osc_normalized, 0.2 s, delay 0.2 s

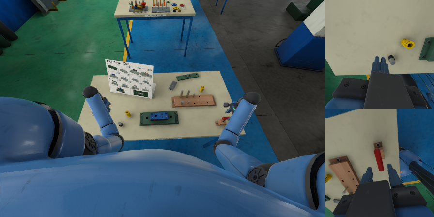R 492 -409 159, 0 1 -100, -98 -19 0, 44. L 395 479 145, 0 0 -100, -2 -100 0, 5. Base. Camera 94 10 875, 46 8 -88, 16 -99 0

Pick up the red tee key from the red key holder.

[0.000, -0.005, -0.003, 0.000, 0.000, 0.000, 0.05, 0.000, 0.000, 0.000, 0.000, 0.000, 0.000, 0.84, 0.000, 0.000, 0.000]
